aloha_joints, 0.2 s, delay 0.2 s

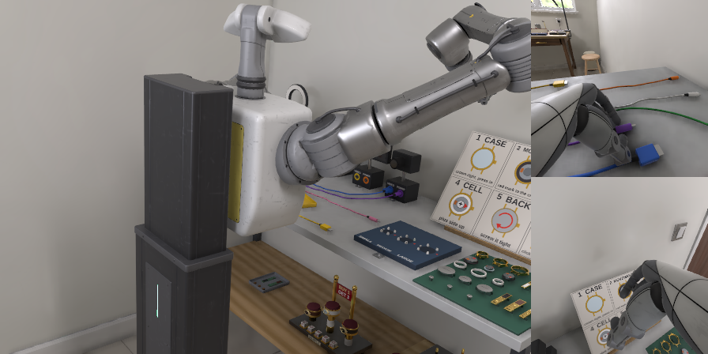R joints 120 73 -91 106 -102 72 -62, 644 -177 396, 41 41 -81, 71 -70 0, 22, tips 15 24 122, 17 77 124, 7 47 80, -11 44 71. L joints 77 58 -117 39 -86 96 3, 570 660 4, 1 58 -81, 100 -2 0, 10, tips 17 -32 122, 18 -70 123, 7 -47 80, -11 -43 72. Torso joints 636. Base. Camera -719 -1003 655, 60 73 -32, 78 -62 6
[1.343, 1.015, -2.049, 0.682, -1.494, 1.676, 0.059, 0.09, 0.017, -0.032, 0.122, 0.018, -0.070, 0.123, 0.007, -0.047, 0.080, -0.011, -0.043, 0.072, 2.094, 1.275, -1.582, 1.844, -1.773, 1.260, -1.083, 0.21, 0.015, 0.024, 0.122, 0.017, 0.077, 0.124, 0.007, 0.047, 0.080, -0.011, 0.044, 0.071, 0.636, 0.000, 0.000, 0.000]

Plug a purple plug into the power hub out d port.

[1.341, 1.013, -2.049, 0.677, -1.494, 1.675, 0.056, 0.04, 0.017, -0.036, 0.123, 0.018, -0.066, 0.124, 0.007, -0.047, 0.080, -0.011, -0.044, 0.072, 2.094, 1.273, -1.582, 1.842, -1.773, 1.260, -1.083, 0.21, 0.015, 0.023, 0.122, 0.017, 0.077, 0.124, 0.006, 0.047, 0.079, -0.011, 0.044, 0.071, 0.636, 0.000, 0.000, 0.000]
